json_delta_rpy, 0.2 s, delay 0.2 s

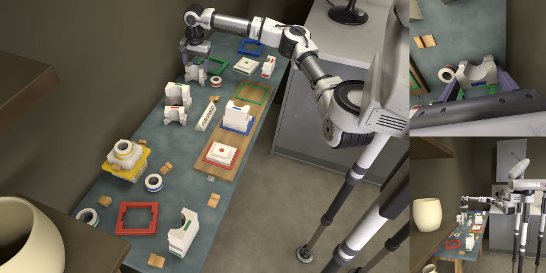R 817 -286 68, 0 -1 -100, 100 8 0, 76. Base. Camera 356 678 830, 27 -61 -74, -92 -40 0

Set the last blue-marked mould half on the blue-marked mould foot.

{"arm": {"position": {"x": -14.4, "y": 7.7, "z": 27.6}, "grip": 0.60}}
